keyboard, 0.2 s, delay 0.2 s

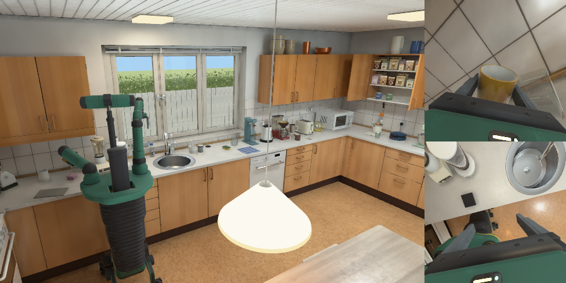R -676 666 2507, 0 100 0, 88 0 47, 110. L -1461 982 2567, -64 10 77, 56 74 37, 78. Base. Camera 1161, 0 30 95, 100 1 0

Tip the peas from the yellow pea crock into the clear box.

L> a9 f4 w15 k3 j5 x12
